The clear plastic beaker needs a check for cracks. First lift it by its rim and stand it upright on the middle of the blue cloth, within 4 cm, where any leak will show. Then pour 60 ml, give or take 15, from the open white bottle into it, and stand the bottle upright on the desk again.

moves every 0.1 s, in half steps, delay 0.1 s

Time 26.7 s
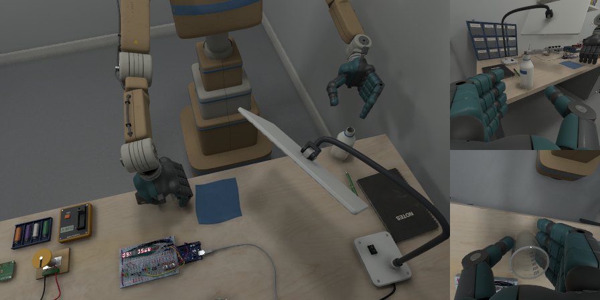C556 R440706352502600507592496538048t500462679i543536684m514536684r486536684l457536684e419646428 L597693429472513405404500529085t500557681i543446684m514446684r486446684l457446684e593659568

R498474504487496495500t500489501i500510500m500510500r500510500l500510500
R498472504480494492500i500508500l500508500
R497474507475492493500m500505500r500505500
R496474505474492491500
R496478505477492492500
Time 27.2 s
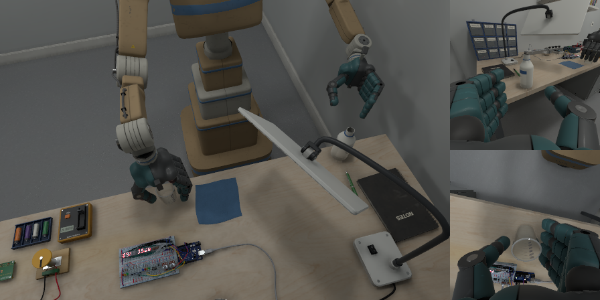C556 R440700352508599488590498544067t500453680i543545684m514545684r486545684l457545684e411656437 L597693429472513405404500529085t500557681i543446684m514446684r486446684l457446684e593659568

R498484504483494493500
R500490503489496495500
R497494502t500499500
hold
R498496501
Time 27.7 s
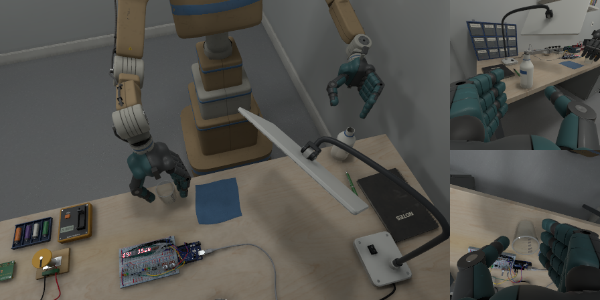C556 R440698353511597479588500547068t500452680i543545684m514545684r486545684l457545684e407660441 L597693428472513405404500529085t500557681i543446684m514446684r486446684l457446684e593659568

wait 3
Rt500506500i500494500m500494500r500494500l500494500
Rt500511500i500489500m500489500r500489500l500489500
Rt500503500i500499500m500499500r500499500l500499500
Rt500501500i500499500m500499500r500499500l500499500
Rt500504500i500496500m500496500r500496500l500496500
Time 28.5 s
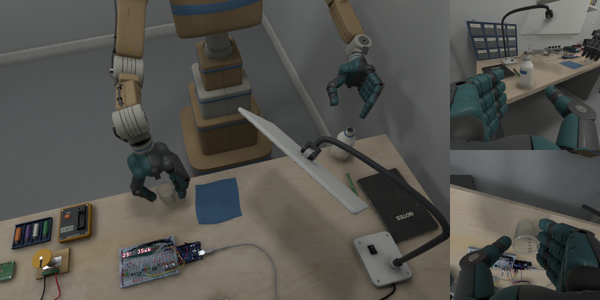C556 R440698353511597480588500547057t500457680i543540684m514540684r486540684l457540684e407660441 L597693429472513405404500529085t500557681i543446684m514446684r486446684l457446684e593659568

Rt500505500
hold
Rt500501500i500499500m500499500r500499500l500499500
Rt500503499i500499499m500499499r500499499l500499499
hold
Rt500505499i500498499m500498499r500498499l500498499
R497498502497500500500
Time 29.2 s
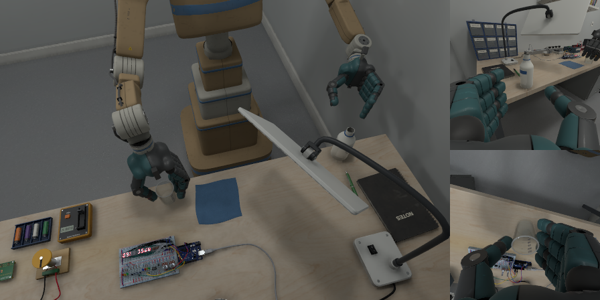C556 R440698353511597480588500547050t500460680i543536683m514536683r486536683l457536683e407660441 L597693429472513405404500529085t500557681i543446684m514446684r486446684l457446684e593659568

hold
R498498501500500500500i500498500m500498500r500498500l500498500
hold
hold
R497488502
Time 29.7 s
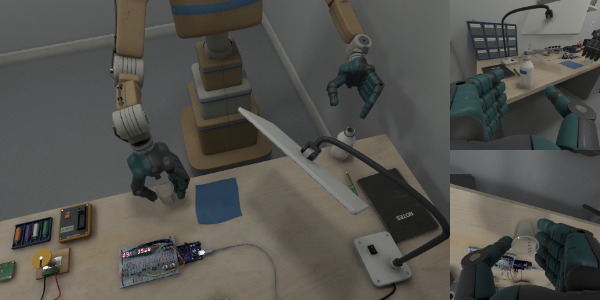C556 R440698353511597479588500547050t500460680i543536683m514536683r486536683l457536683e407660442 L597693429472513405404500529085t500557681i543446684m514446684r486446684l457446684e593659568

R497480502
R498466501
R503456500500498500500
R516450498500496500500
R532454500500492500500
